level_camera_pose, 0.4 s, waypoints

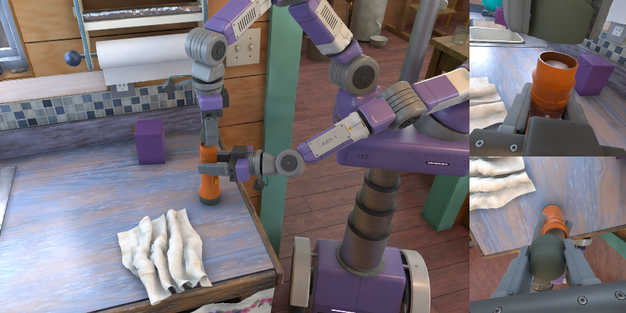R -59 539 822, 0 100 0, -22 0 97, 45. L -74 637 835, -97 14 21, 21 0 98, 43. Camera 1676, 0 59 80, 100 0 0
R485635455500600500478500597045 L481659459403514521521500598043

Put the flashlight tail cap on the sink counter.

R495636437500600500506500600035 L481658459403514522521494597033
